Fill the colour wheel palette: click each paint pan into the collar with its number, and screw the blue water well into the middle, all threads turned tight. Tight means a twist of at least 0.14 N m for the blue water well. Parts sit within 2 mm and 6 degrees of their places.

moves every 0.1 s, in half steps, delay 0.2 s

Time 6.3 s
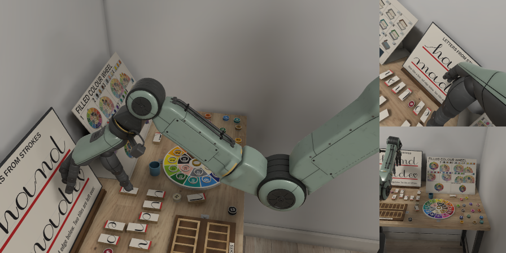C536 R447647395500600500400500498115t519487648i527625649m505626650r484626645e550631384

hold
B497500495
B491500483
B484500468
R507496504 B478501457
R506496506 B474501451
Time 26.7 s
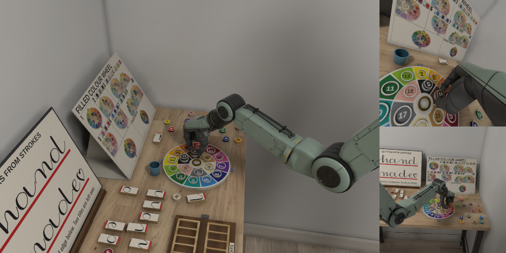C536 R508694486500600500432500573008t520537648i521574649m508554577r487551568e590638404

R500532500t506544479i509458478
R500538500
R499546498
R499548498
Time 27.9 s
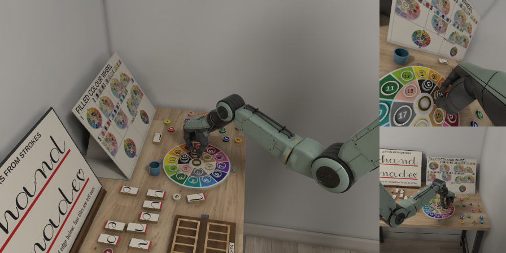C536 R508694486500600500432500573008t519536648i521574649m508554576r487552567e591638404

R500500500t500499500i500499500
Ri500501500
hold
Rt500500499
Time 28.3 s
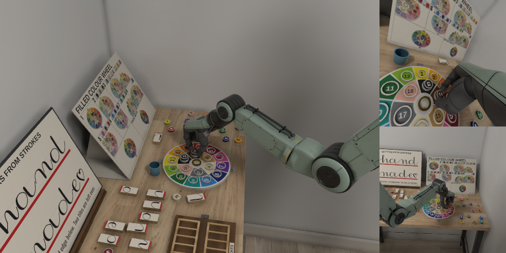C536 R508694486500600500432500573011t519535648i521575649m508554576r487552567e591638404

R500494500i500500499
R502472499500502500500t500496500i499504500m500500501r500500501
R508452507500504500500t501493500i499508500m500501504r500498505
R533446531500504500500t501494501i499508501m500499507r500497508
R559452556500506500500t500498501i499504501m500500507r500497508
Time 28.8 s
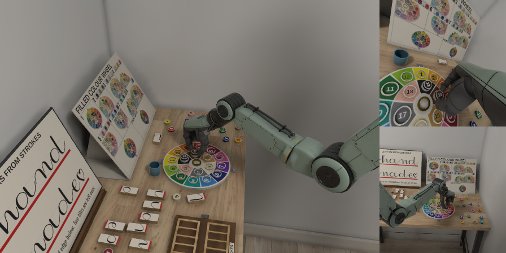C536 R508690486500600500433500574015t519532648i521578649m508554577r487552568e591638404

R580472575498508501500t500500501i500500501m500500507r500499506
R592490586500508500500t500501500i500499500m500500503r500500504
R596500589499508498500m500500503r500500503
R593502588499508498500m500500502
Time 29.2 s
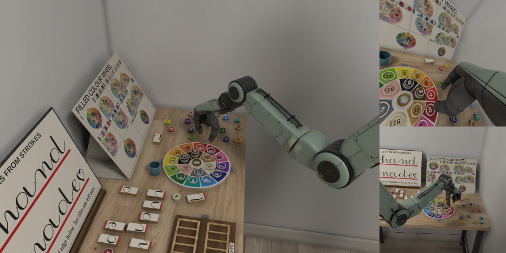C536 R519682496499600500436499577022t519528649i520585650m508554584r487548577e593638408

R594502590502508499500
R592508584502508499500m499500502
R574534570
R553562551502504499500m500499502
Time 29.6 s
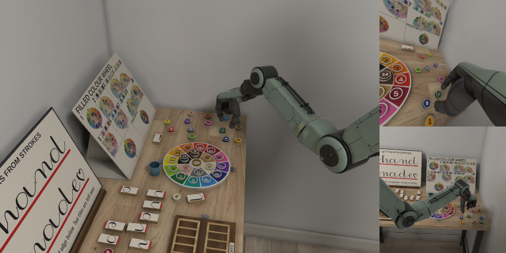C536 R543682519500600500441500581021t519529648i520584650m508553587r487548580e600634420

R528566524502502499500
R506552505
R499530498
R499512498
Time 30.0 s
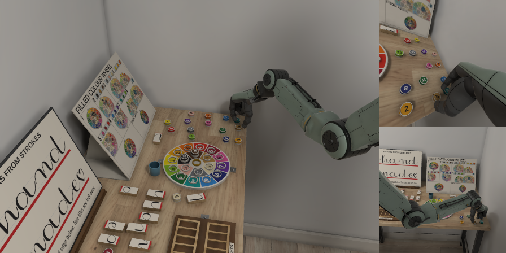C536 R552694528500600499442501582021t519529648i520584650m508552590r487548580e602631425

hold
hold
hold
R497498500t500503500i500497500
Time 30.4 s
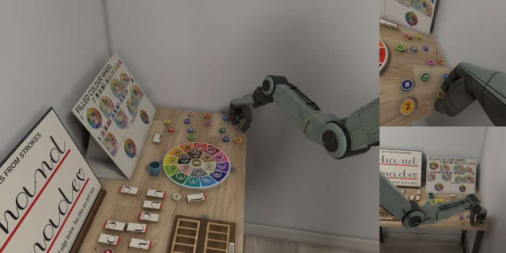C536 R552697528500600500442500582021t519529648i520584650m508552590r487548580e601631425

Rt500506500i501494500
Rt500509500i501491500
R499500498t500504500i500495500
Rt500503499i500496499m500500499r500500499
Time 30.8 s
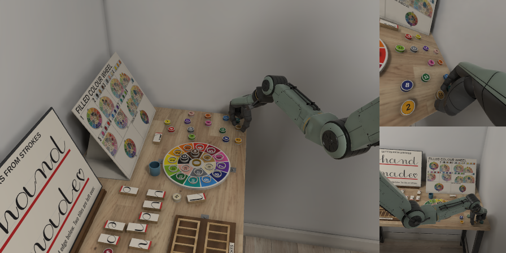C536 R552697528500600500443500582015t519532648i520580650m508552590r487548580e601631425

R500496500t501507498i501492498m500500496r500500497
R500478500t501512497i502489497r500500496
R496454495m500500496
R483438473t501512497i502489497m500500496r500500497
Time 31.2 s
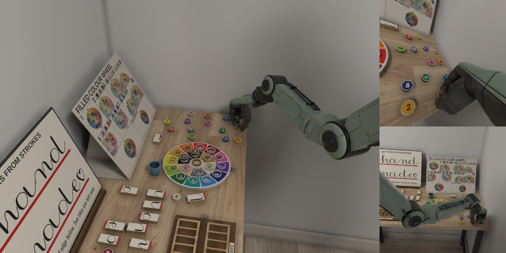C536 R552696528500600500443500582010t520535648i521576650m508553587r487549578e601631425

R465434449m500500496r500500497
R446458423m500500496r500500497
R432484408m500500496r500501497
R428498399m500500496r500501497
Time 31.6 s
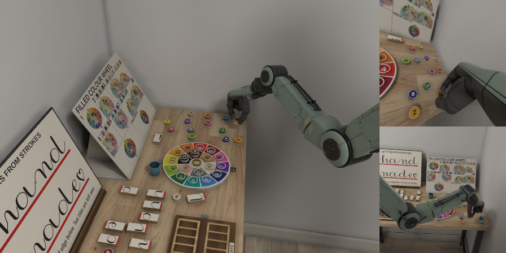C536 R545682518500600501443499582009t520536648i521576650m508553582r487549573e600635417

R427500398
R428502399m500501497r500501497
R430504402498500501500
R437514412
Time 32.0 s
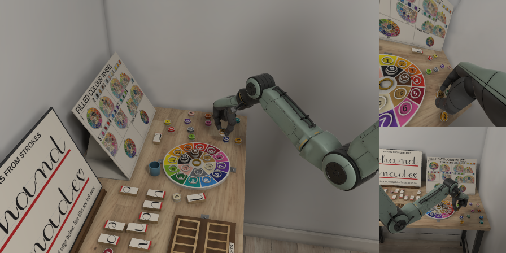C536 R531682498500600501443500582009t520536648i521576650m508553578r487550570e599639406

R448526429i501489497r500502499
R470534460
R490538487
R499528498
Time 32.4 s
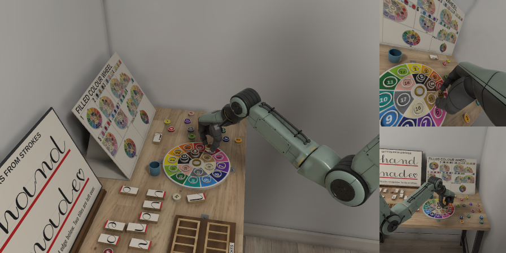C536 R518686481500600501443500582010t520536648i521576650m508554576r487551568e598642397

R500512500
R500504500
hold
R500500500
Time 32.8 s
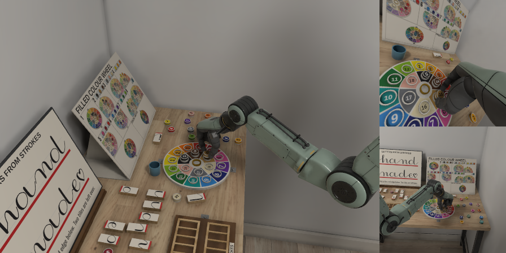C536 R518691480500600500443500582010t520536648i521576650m508554576r487552568e598642396

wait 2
R501504502
R501508502
R501510502
R500510500
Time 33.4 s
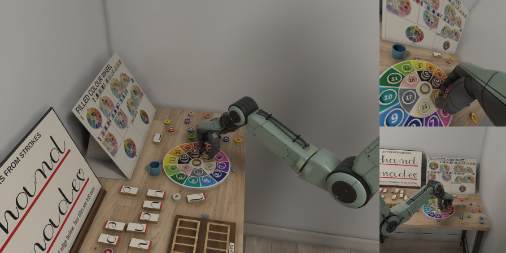C536 R518692480500600500443500582010t520536648i521576650m508554576r487552568e598642396

R500508500
hold
R500502500
hold
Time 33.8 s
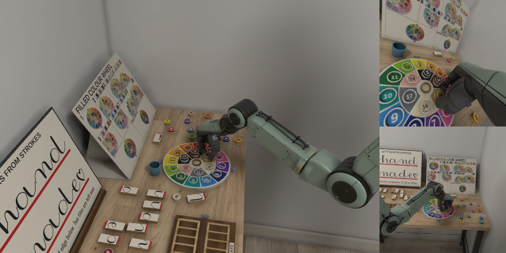C536 R518693481500600500443500582010t520536648i521576650m508554576r487552568e598642396

hold
R500504500t501516496i502484496r500499500
R500508500t503530489i505471488m500500502r500499501
R500510500t506544479i509458478m500500501
R500514500t506545479i509458478
R500518500i509458478m500500499r500500499
R500524500t506545479
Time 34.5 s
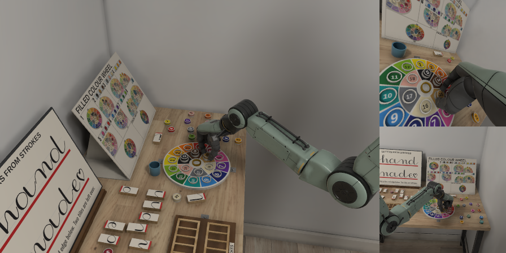C536 R518694481499600500443499582008t519537648i521575649m508554577r487551568e598642396

R500532500
R500536500
R500544500
R500546500
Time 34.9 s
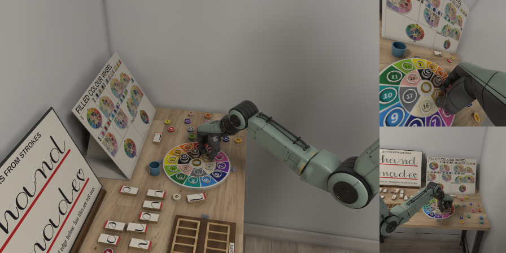C536 R518694481499600501443499582008t519537648i521574649m508554576r487551568e598642396

R502536499
R500524500
R500508500
R502496499
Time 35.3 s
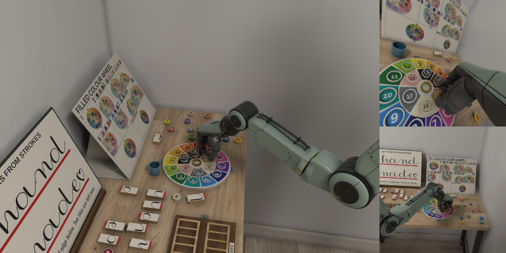C536 R518694481499600501443499582008t519537648i521574649m508554576r487551567e598642396

R502494499
hold
hold
R500498500t503524492i504477492
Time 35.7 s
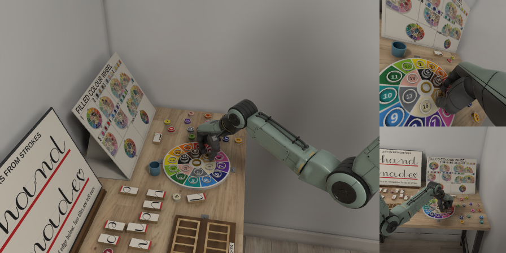C536 R518694481500600500443500582008t519537648i521574649m508554576r487551567e598643396

R500500500t500499500i500499500
Ri500501500
Rt500499500
R500500500i500500499
R500494500t500499500
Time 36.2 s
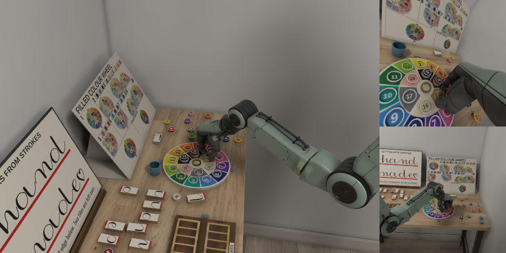C536 R518694481500600500443500582011t519535649i521576650m508553576r487551567e598642396

R499476498t500496500i499504500m500500501r500500501
R497456492500502500500t501492499i499508500m500499506r500498506
R483446470t501494500i499508501m500498509r500499506
R467450442500502500500t500497500i499504501m500499509r500499507
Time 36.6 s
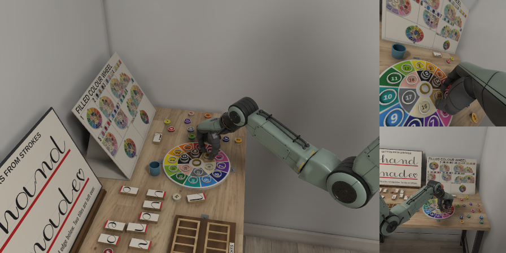C536 R518690480500600500443500582015t519532649i520579649m508553577r487551568e598642396

R454470417500504500500i500500501m499500507r500499506
R445490402499504498500t500501500i500498500m499500503r500499505
R441500397499504498500m500501502
R441502397500504500500m500501502r500500502
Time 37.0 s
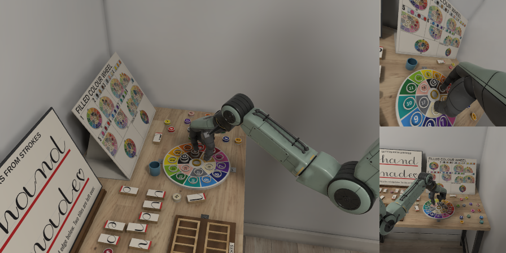C536 R509681463500600500445499584022t519528649i520585650m508552588r487549578e597643390

R441504397498504501500
R445514402497504500500
R457540425
R473564453
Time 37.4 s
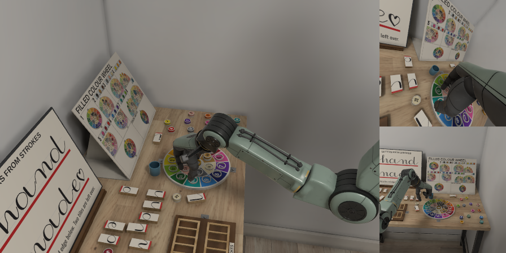C536 R496683441500600500448500586021t519528648i520584650m508552589r487549580e593643384

R489562478
R498546494
R500526500
R501510502
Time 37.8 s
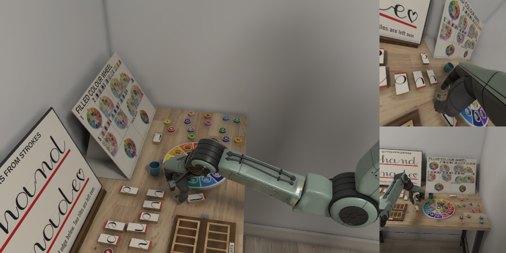C536 R492694434501600500448500586021t519528648i520584650m508553590r487549580e592643383

hold
R500502500
hold
hold
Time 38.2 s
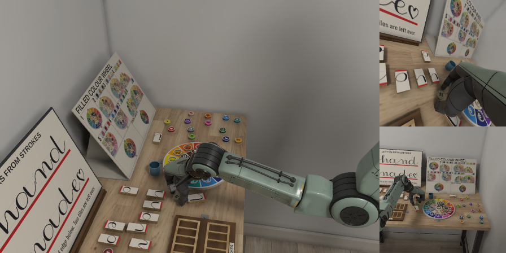C536 R492697434500600500448500586021t519528648i520584650m508553590r487549580e593643383

R501498502t500501500i500498500
R501496504t500504500i501494500
Rt500508500i501491500
R501500502t500510500
Rt500509500i500495500
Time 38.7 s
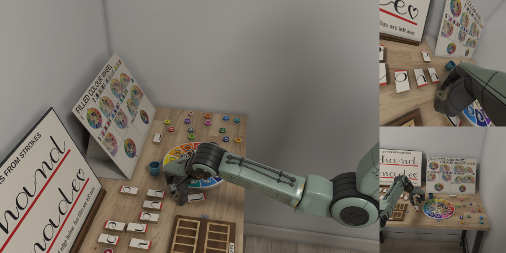C536 R492696434500600500448500586019t520529648i520582650m508553590r487549580e593643383

R500496500t500499500
R500478500t500503499i501492498m500500498r500500498
R504458505500498500500t501508497i502487496m500499496r500500496
R518440521t501512496i502488496
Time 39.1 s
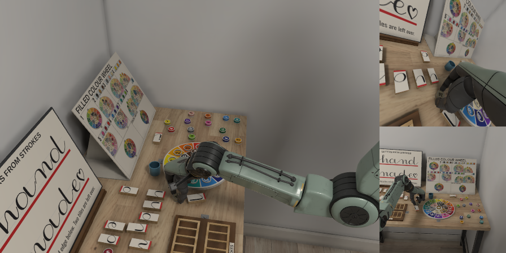C536 R492696435500600500448500586010t519536649i520577651m508553590r487549580e593643383

R538434544500496500500t501514496i502488496m500500496r500500496
R555454571500496500500i502488497m500500496r500500497
R567482587500496500500m500500496r500500497
R575498594500494500500t502514497m500500496r500501497
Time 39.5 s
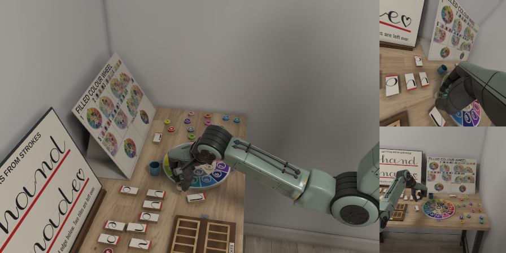C536 R496684440500600500447500585009t519535648i521574650m508552586r487549575e595643384

R574504592
R565514581502498499500m500500496r500501497
R553526565502498499500
R530534537m500500497r500501497
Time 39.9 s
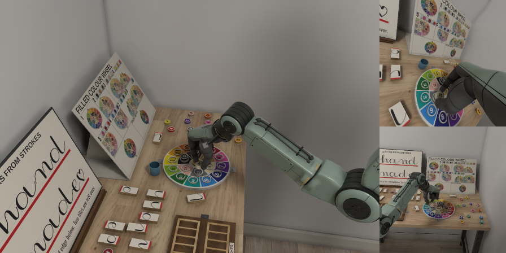C536 R512682460499600499444500583009t519535649i521574650m508552581r487550572e600644387

R510536513
R500526500m500501498r500501498
R499512498
R499504498
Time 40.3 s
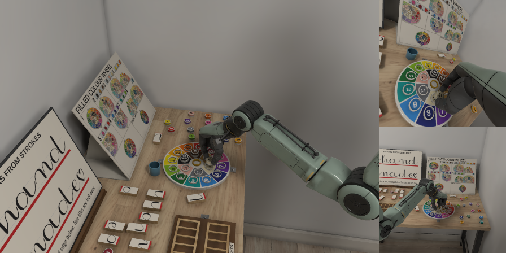C536 R519690469500600499443500582009t519535649i521574650m508553577r487551568e603645389

hold
R500502500
hold
hold
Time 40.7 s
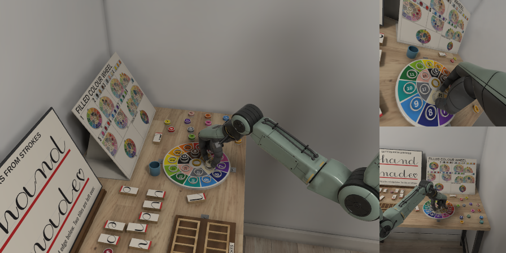C536 R519690469500600500443500582010t519535649i521574650m508553576r487551567e603645389

hold
R498504501
R498508504
R500508503
R500508500
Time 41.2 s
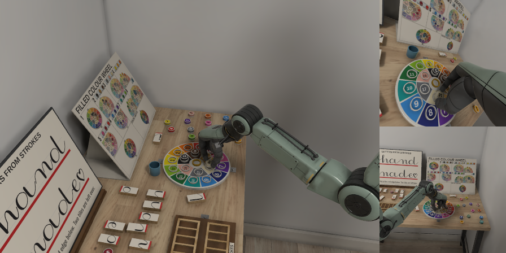C536 R519691469500600500443500582010t519535649i521574650m508553576r487551567e603645389

R500508500
hold
R500508500
hold
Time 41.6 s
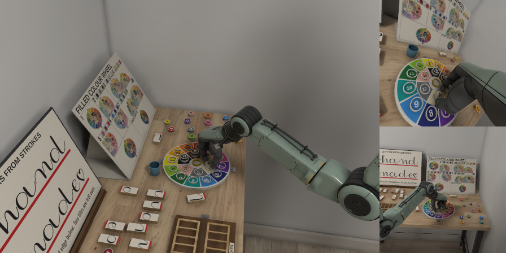C536 R519692469500600500443500582010t519535649i521574650m508553576r487551567e603644389

hold
R502502499
R500498500
R500496500
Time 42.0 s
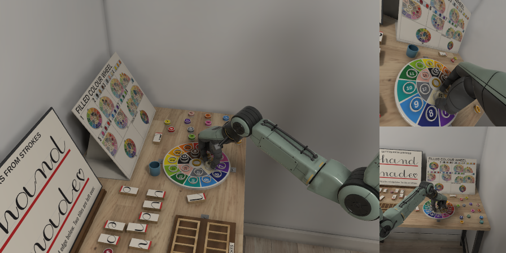C536 R519692469499600500443499582010t519535649i521574650m508553576r487551567e603645389

R500492500
hold
hold
hold
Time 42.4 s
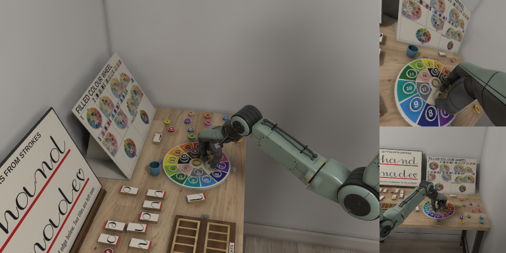C536 R519691469500600500443500582010t520535649i521574650m508553576r487551567e603645389

hold
R499504498
R499506498
R500508500
R500506500
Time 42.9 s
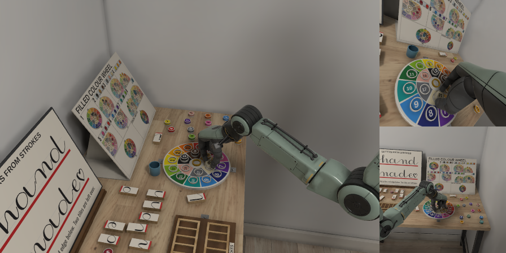C536 R519692469500600500443500582010t520535649i521574650m508553576r487551567e603645389

R500506500
hold
hold
R500506500t503519495i502484495m500500501r500500501
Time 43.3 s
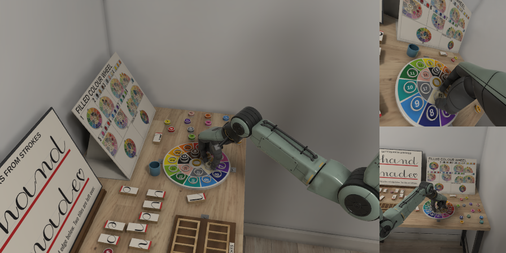C536 R519693469500600500443500582010t519535649i521574650m508553576r487551567e603645389

R500510500t505533488i505471488m500500502r500500502
R500512500t507547478i509458477
R500514500t507547477i509457476m500501500r499500500
R498520501t507547477i509456476
